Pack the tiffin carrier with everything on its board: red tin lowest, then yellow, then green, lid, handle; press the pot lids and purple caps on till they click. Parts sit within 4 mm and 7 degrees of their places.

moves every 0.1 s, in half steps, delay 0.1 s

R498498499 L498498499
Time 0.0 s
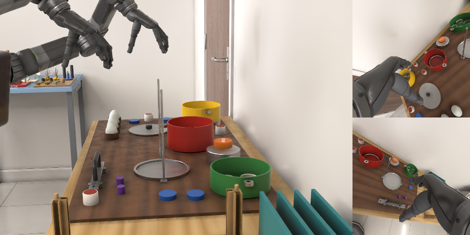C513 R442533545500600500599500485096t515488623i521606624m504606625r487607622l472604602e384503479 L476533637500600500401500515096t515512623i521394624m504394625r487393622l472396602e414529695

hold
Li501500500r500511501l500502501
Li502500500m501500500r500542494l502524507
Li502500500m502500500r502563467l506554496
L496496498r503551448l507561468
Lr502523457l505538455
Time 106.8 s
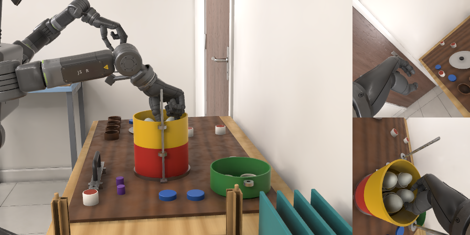C513 R497577546526594478564500577020t515521624i515569625m507544566r490542559l479541554e395540525 L440537720526597497404526509025t515473625i523434625m507433625r490460566l478461559e354523779

Rm500500499r500501499l500500499
Rt500498500i500502500
Rt500498500i500502500
Rt500497500i500503500
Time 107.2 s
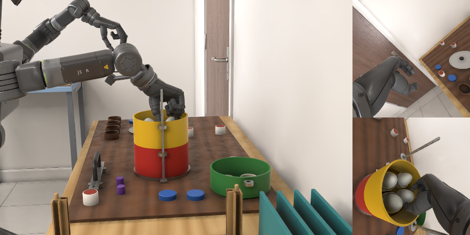C513 R497577546526594478564500577023t515519624i515571625m507544565r490542558l478541553e395540525 L440537720526597497404526509025t515473625i523434625m507433625r490460566l478461559e354523779

Ri500505500m500500503r500500502l500500502
Rt500499500m500500506l501498503
Rm500500506r500497504l501498503
Rm500500505r500498504l501498503
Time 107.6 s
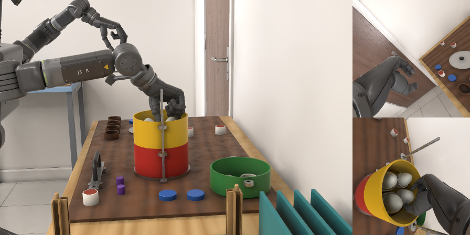C513 R497577546526594478564500577028t515517624i515576626m507544570r490542560l479539555e395540525 L440537720526597497404526509025t515473625i523434625m507433625r490460566l478461559e354523779

R495488502r500499505l500500502
R490470506m500500502l500500502
R485448510
R481432515l500500501e496474500
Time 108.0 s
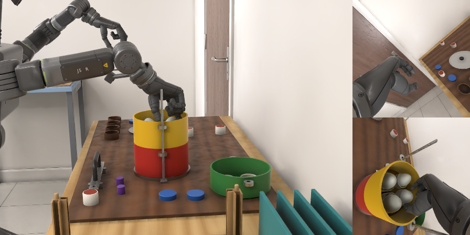C513 R495571547526594478564500577028t515517624i515577626m507544574r490540566l479538558e394538525 L440537720526597497404526509025t515473625i523434625m507433625r490460566l478461559e354523779

R480420517504506500500l500501501e491468500
R482408518512516499500e493468501
R475414525519524499500e484474496
R464432538522526498500
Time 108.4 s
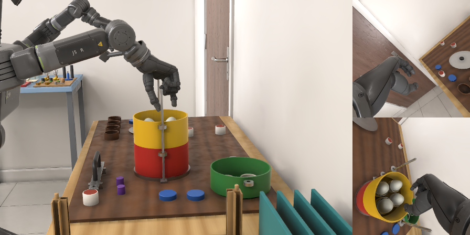C513 R492556550525595481569496572028t515517624i515577626m507544574r490540566l478539559e392532525 L440537720526597497404526509025t515473625i523434625m507433625r490460566l478461559e354523779

R453450547523528499500
R445458557523530499500
R439460565523532499500
R434460569524532497500
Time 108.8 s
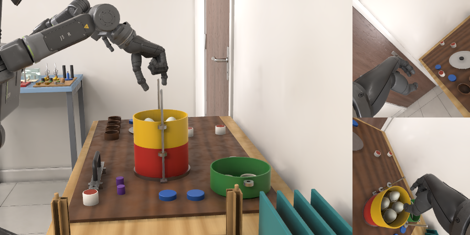C513 R482547561524597491582485555028t515517624i515577626m507544574r490540566l478539559e385531521 L440537720526597497404526509025t515473625i523434625m507433625r490460566l478461559e354523779

R432460573526530498500
R432462573525530500500
R441466561521526500500
R456476545516520499500
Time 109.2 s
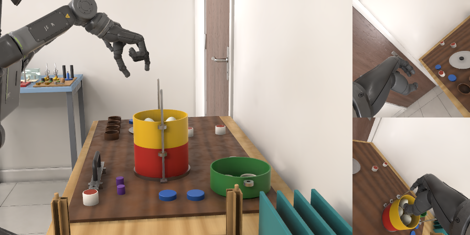C513 R468538577525597503592475530028t515517624i515577626m507544574r490540566l478539559e381530519 L440537720526597497404526509025t515473625i523434625m507433625r490460566l478461559e354523779

R475486525511512501500e494490499
R490492511
hold
hold
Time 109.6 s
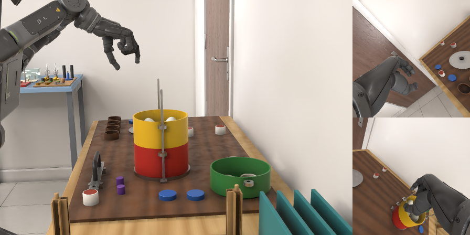C513 R465537580525597506594474524028t515517624i515577626m507544574r490540566l478539559e381529519 L440537720526597497404526509025t515473625i523434625m507433625r490460566l478461559e354523779

hold
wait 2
R498500499
hold
hold
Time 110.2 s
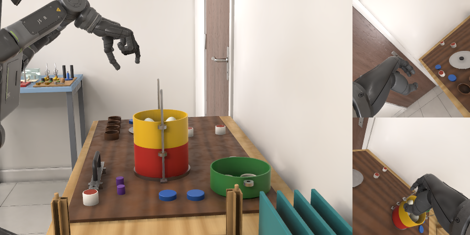C513 R465537580525597506594474524028t515517624i515577626m507544574r490540566l478539559e381529519 L440537720526597497404526509025t515473625i523434625m507433625r490460566l478461559e354523779

hold
B500499500
B500496500
B500491500
B500485500
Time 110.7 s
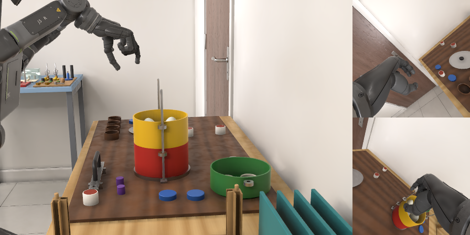C513 R465537580525597506594474524028t515517624i515577626m507544574r490540566l478539559e381529517 L440537720526597497404526509025t515473625i523434625m507433625r490460566l478461559e354523777

B500479500
B500472500
B500466500
B500462500
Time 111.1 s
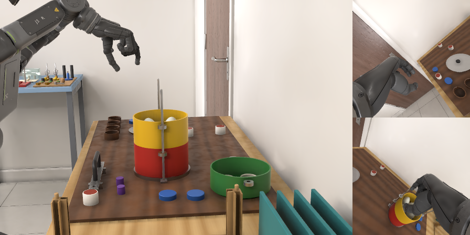C513 R466537567525597506594474524028t515517624i515577626m507544574r490540566l478539559e382529505 L441537707526597497404526509025t515473625i523434625m507433625r490460566l478461559e355523766

B499457500
B499453500
B500448500
B500444500
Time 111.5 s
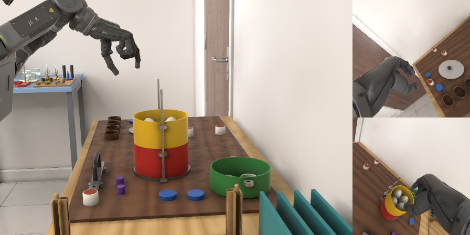C513 R467537550525597506594474524028t515517624i515577626m507544574r490540566l478539559e383529485 L442537690526597497404526509025t515473625i523434625m507433625r490460566l478461559e356523746

B500440500
B500437500
B500434500
B499433500
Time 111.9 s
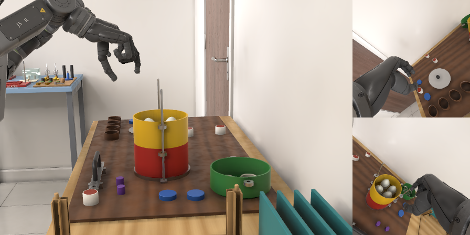C513 R469537523525597506594474524028t515517624i515577626m507544574r490540566l478539559e385529458 L444537663526597497404526509025t515473625i523434625m507433625r490460566l478461559e358523718

B499432500
B500431500
B500430500
B500429500
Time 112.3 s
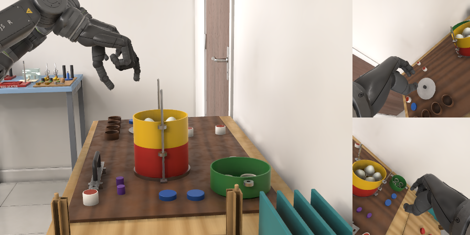C513 R471537493525597506594474524028t515517624i515577626m507544574r490540566l478539559e387529428 L446537633526597497404526509025t515473625i523434625m507433625r490460566l478461559e360523688

B499430500
B499431499
B500433499
B500436500
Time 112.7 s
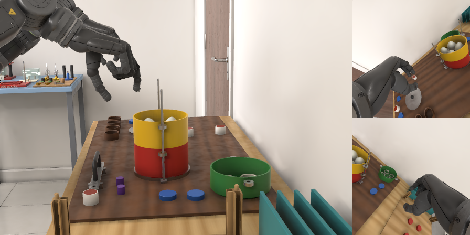C513 R473537462525597506594474524028t515517624i515577626m507544574r490540566l478539559e389529397 L449537602526597497404526509025t515473625i523434625m507433625r490460566l478461559e363523658

B500439501
B499441500
B499445500
B500450500
